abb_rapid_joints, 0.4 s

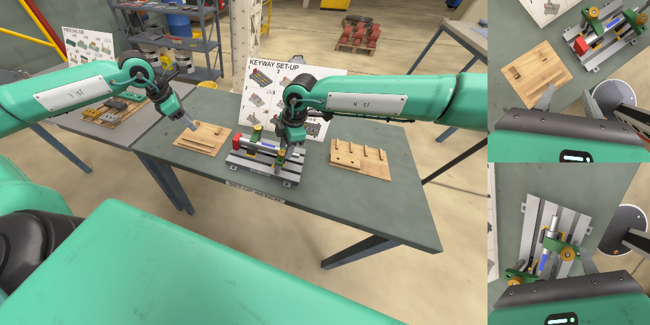R joints 104 11 -106 93 -78 77 140, 553 41 134, 1 -1 -100, -87 -49 -1, 43. L joints 103 83 -97 121 -82 70 -8, 509 375 191, 30 -30 -90, -71 -71 0, 55. Torso joints 636. Base. Camera 126 30 561, 59 23 -78, 36 -93 0
T_ROB_R: MoveAbsJ [104.1,11.3,-106.0,93.5,-77.7,76.6,139.6], vmax, fine, tool0;
T_ROB_R: g_MoveTo 43.3;
T_ROB_L: MoveAbsJ [103.3,83.0,-96.7,120.6,-82.4,69.6,-7.7], vmax, fine, tool0;
T_ROB_L: g_MoveTo 54.8;
Set_torso [635.8];
Set_base [0.0,0.0,0.0];

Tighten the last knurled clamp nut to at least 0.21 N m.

T_ROB_R: MoveAbsJ [109.7,18.1,-107.6,103.8,-81.4,78.3,131.0], vmax, fine, tool0;
T_ROB_L: MoveAbsJ [103.4,83.0,-96.7,120.6,-82.3,69.6,-7.7], vmax, fine, tool0;
Set_base [-0.1,0.0,0.0];
